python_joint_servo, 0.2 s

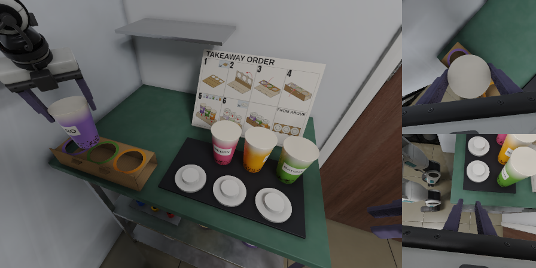R joints 10 70 3 121 -78 90 -45, 367 -284 142, 10 49 -87, 98 -20 0, 30. L joints 98 75 -81 106 -102 100 73, 461 456 213, 23 22 -95, 70 -71 0, 91. Torso joints 335. Base. Head 14 44. Camera 151 19 509, 70 17 -69, 23 -97 0
right.servo_j([0.172, 1.228, 0.057, 2.106, -1.370, 1.575, -0.781])
right.gripper.move(0.030)
left.servo_j([1.710, 1.313, -1.412, 1.859, -1.772, 1.750, 1.268])
left.gripper.move(0.091)
torso.move(0.335)
base.move(0.000, 0.000, 0.000)
head.move(0.237, 0.759)

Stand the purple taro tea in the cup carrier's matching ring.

right.servo_j([0.167, 1.229, 0.061, 2.106, -1.370, 1.574, -0.783])
left.servo_j([1.691, 1.361, -1.403, 1.760, -1.798, 1.710, 1.125])
left.gripper.move(0.088)
head.move(0.235, 0.758)
